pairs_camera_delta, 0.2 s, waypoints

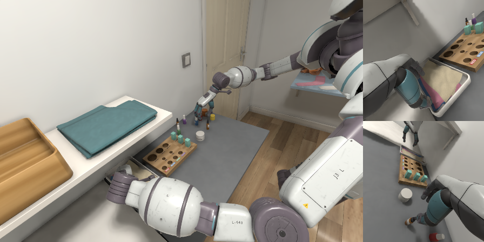R 153 -37 1137, 3 81 58, -93 23 -28, 48, tips 21 24 153, 30 92 155, 6 92 155. L -233 294 777, -1 71 70, 52 61 -60, 74, tips 21 -10 153, 30 -105 155, 5 -105 154. Base. Camera 755, -9 -82 -57

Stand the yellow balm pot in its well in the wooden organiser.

R: position x=+25 y=-25 z=+34 rotation rx=-0.1 ry=+5.5 rz=+3.6 grip=+3 thumb thumb_x=+0 thumb_y=-1 thumb_z=+0 index index_x=+0 index_y=+2 index_z=+0 middle middle_x=+0 middle_y=+2 middle_z=+0 | L: position x=+0 y=+0 z=+0 rotation rx=-0.1 ry=+0.0 rz=+0.0 grip=+1 thumb thumb_x=+0 thumb_y=+0 thumb_z=+0 index index_x=+0 index_y=+0 index_z=+0 middle middle_x=+0 middle_y=+0 middle_z=+0 | base forward=+0 left=+0 turn_left=+0.0
